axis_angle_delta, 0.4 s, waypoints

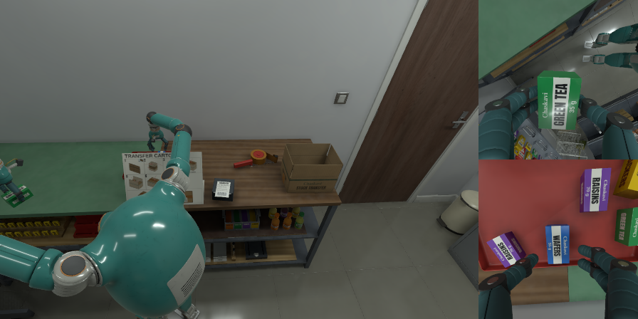R 486 -579 95, 0 1 -100, 84 54 1, 60, tips 0 -39 146, 12 38 146, -12 38 146. L 497 148 349, -1 1 -100, -100 0 1, 47, tips 0 32 145, 12 -32 147, -12 -32 146. Base. Camera -560 302 1135, 34 -67 -66, -87 -49 4

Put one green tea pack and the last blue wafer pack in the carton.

right position: -0.1 0.1 -6.8; rotation: 0.03 0.02 -1.00 1.5; gripper: 6.1; thumb: 0.0 0.0 0.0; index: 0.0 0.0 0.0; middle: 0.0 0.0 0.0
left position: 0.0 0.0 0.0; gripper: 3.2; thumb: 0.0 -1.1 -0.2; index: 0.0 0.8 -0.2; middle: 0.0 1.0 -0.2
base: 0.0 0.0 0.0
